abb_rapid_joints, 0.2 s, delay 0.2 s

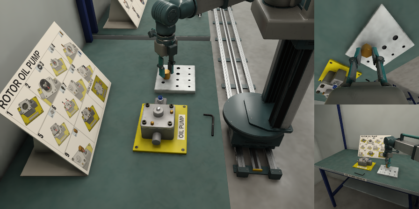R joints -45 92 135 135 0 -92 -87, 569 512 913, 0 0 -100, -75 -66 0, 28. Torso joints 627. Base. Camera 504 1326 1477, 10 -74 -67, -99 -10 -3
MoveAbsJ [-44.5,91.8,134.7,134.7,0.2,-91.9,-86.7], vmax, fine, tool0;
g_MoveTo 28.1;
Set_torso [627.2];
Set_base [0.0,0.0,0.0];

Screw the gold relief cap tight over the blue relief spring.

MoveAbsJ [-48.0,94.8,162.1,162.0,0.1,-94.8,-109.7], vmax, fine, tool0;
g_MoveTo 1.3;
Set_base [0.0,0.2,0.0];
